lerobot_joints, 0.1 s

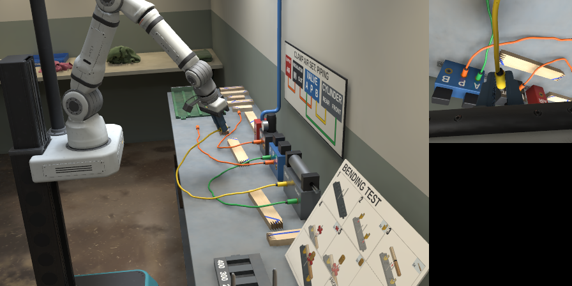R joints 23 20 118 35 34 -83, 547 -128 178, 33 20 -92, -53 85 0, 13. Torso joints 560. Base. Camera 380 -1756 755, 8 93 -36, 99 -10 -4
{"j1.pos": 22.8, "j2.pos": 20.0, "j3.pos": 117.8, "j4.pos": 34.8, "j5.pos": 33.5, "j6.pos": -82.6, "grip.pos": 12, "t1.pos": 559.7, "forward.pos": 0.0, "left.pos": 0.0, "turn_left.pos": 0.0}

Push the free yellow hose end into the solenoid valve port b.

{"j1.pos": 26.3, "j2.pos": 23.5, "j3.pos": 111.0, "j4.pos": 31.2, "j5.pos": 34.2, "j6.pos": -73.9, "grip.pos": 0, "t1.pos": 559.7, "forward.pos": 0.0, "left.pos": 0.0, "turn_left.pos": 0.0}
